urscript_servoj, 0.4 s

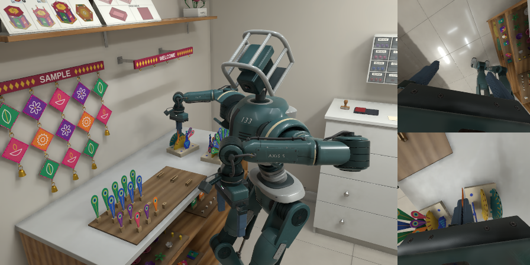R joints 94 121 -97 98 -90 85 -53, 185 -635 936, 5 2 -100, 50 -87 0, 1. L joints -7 109 17 111 111 -91 25, 362 408 1082, 0 0 -100, 0 -100 0, 110. Torso joints 398. Base. Camera 688 1059 1632, -32 -87 -37, -93 36 -3
servoj([1.6460, 2.1126, -1.6932, 1.7113, -1.5794, 1.4858, -0.9192]) # right
rq_move(252) # right
servoj([-0.1303, 1.9012, 0.2943, 1.9404, 1.9316, -1.5913, 0.4447]) # left
rq_move(0) # left
set_torso([0.398])
set_base([0.000, 0.000, 0.0000])

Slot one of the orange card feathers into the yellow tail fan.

servoj([1.6641, 2.1260, -1.6696, 1.3441, -1.5083, 1.5091, -1.2697]) # right
rq_move(254) # right
servoj([-0.1304, 1.9028, 0.2955, 1.9392, 1.9339, -1.5930, 0.4443]) # left
set_torso([0.397])
